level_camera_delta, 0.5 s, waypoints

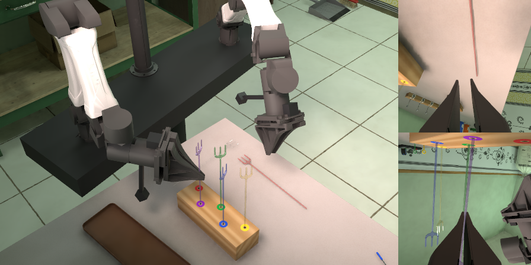R -23 732 676, 98 10 -18, 18 0 98, 2. L 146 776 799, 14 84 -53, 79 23 57, 15. Camera 874, -2 67 74, 100 3 0

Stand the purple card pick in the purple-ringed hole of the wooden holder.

R499505500499500498498 L504551489506494475500
